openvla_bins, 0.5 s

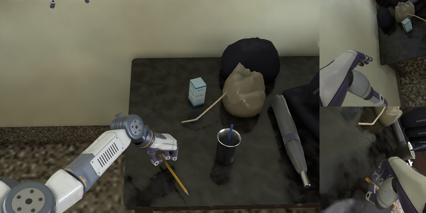R 18 177 1018, 13 84 53, 85 -37 38, 0, tips 18 34 106, 19 53 107, 7 44 66, -10 41 59, -21 41 53. L -309 -359 1087, 0 71 70, -93 26 -27, 96, tips 15 12 123, 21 -106 124, 4 -106 125, -13 -107 122, -28 -104 102. Base. Camera 868, 0 -71 -70

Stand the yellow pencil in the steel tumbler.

128 122 122 130 128 128 0 128 128 128 128 128 128 128 128 128 128 130 128 128 128 128 128 128 128 128 128 128 255 128 128 128 128 128 128 128 128 128 128 128 128 128 128 128 128 128 128
